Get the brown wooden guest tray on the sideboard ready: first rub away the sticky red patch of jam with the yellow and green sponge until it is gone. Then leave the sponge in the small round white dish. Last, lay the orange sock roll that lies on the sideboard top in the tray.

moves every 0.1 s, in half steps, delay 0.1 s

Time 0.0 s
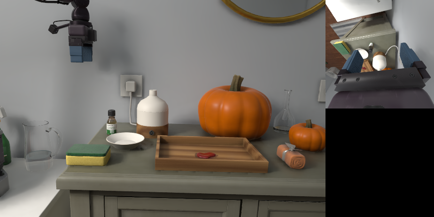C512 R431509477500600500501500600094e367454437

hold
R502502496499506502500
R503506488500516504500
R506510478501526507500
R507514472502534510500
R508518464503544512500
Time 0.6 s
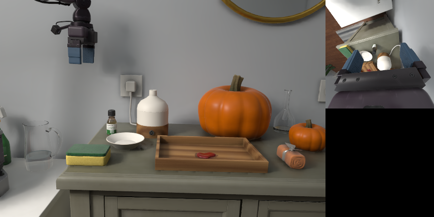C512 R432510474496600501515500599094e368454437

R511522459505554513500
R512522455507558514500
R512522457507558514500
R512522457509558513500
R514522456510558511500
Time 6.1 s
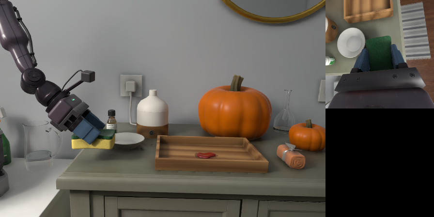C512 R462548405575566504506500400055e384458426

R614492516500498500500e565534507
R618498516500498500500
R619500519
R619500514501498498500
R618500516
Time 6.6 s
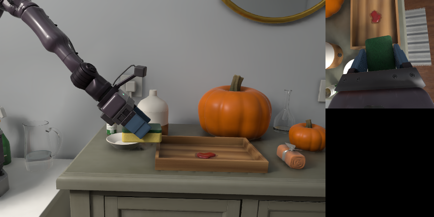C512 R493546409575566506508500400064e398467426

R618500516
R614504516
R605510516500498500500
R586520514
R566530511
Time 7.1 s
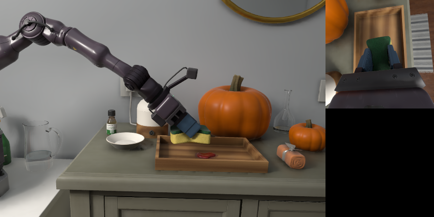C512 R522547413575566507509500400039e417487430

R543532507501500498495
R525526503
R512514503
R504506502
hold
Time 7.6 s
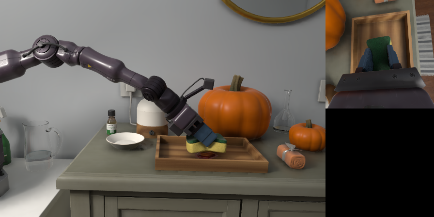C512 R530553414575565507509500400038e424501430

R500502500500498500508
R500500500
hold
hold
R500514500
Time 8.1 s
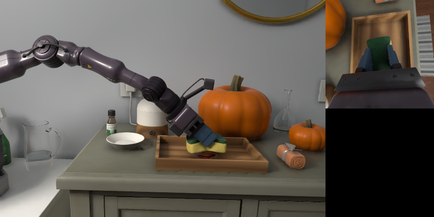C512 R530553414575565508510500400038e424501430

R500526500
R499530497500502500506
R499522497
R501516498
R504512497
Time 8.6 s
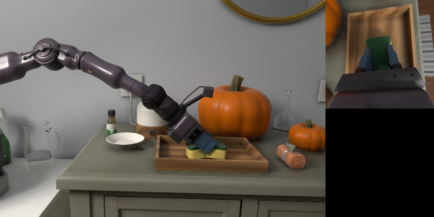C512 R530558414576565507509500400038e425503429

R504510500
R504508502
R500508504
R497508505
R495506502
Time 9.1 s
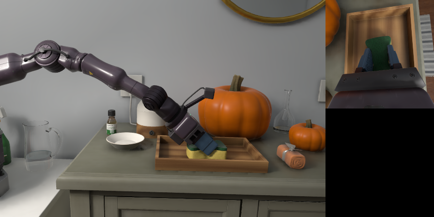C512 R531559414576565507509500400038e425504429

R494506499
R497506496
R501506494
R506506496
R509504500
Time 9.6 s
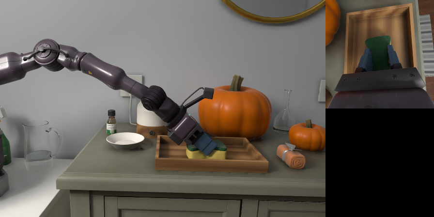C512 R531558413576565507509500400038e425503429

R506504505
R503502508
R498502510
R489502508
R486502502
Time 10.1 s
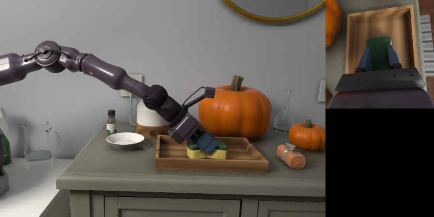C512 R531558414576565507509500400038e425504430

R486502496
R494502488
R506502487
R517502492
R521502499
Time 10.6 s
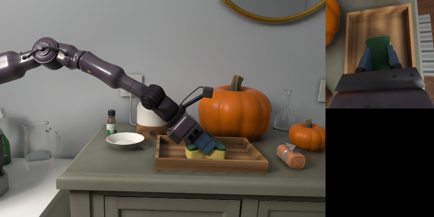C512 R530558413575565507509500400038e425502429

R515504509
R505506518
R491504518
R479504512
R475504501
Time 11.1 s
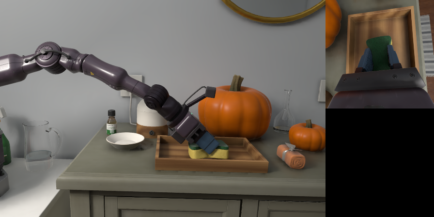C512 R532558415576565507509500400038e426505430

R478502490
R492502483
R509502482
R526502488
R531502499
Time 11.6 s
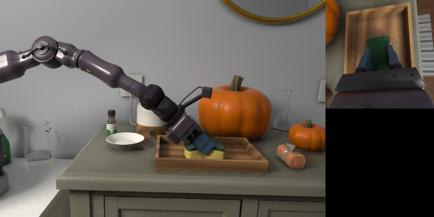C512 R530558412575565507509501400038e424501428

R524504516
R509504524
R487504523
R470504517e486456520
R462504500
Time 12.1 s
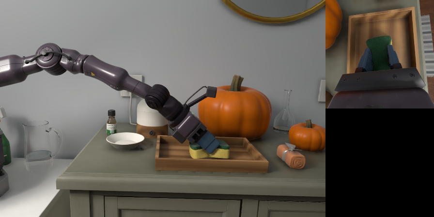C512 R532558416576565507509500400038e426506430

R469504485
R491502476
R515502474
R535502483
R544502501
